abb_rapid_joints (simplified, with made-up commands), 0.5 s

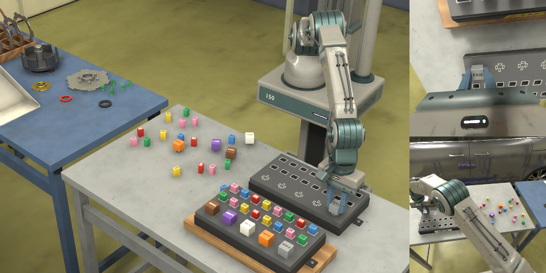R joints -35 56 6 61 -5 63 42, 584 409 68, 0 1 -100, -3 -100 -1, 26. Torso joints 427. Camera 1736 888 1107, -64 -51 -57, -62 78 0
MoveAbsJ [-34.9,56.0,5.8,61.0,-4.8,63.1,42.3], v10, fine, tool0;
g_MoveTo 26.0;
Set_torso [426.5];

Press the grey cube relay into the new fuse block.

MoveAbsJ [-35.0,57.9,5.7,60.9,-4.9,61.5,42.3], v30, fine, tool0;
g_MoveTo 0.0;
Set_torso [425.5];
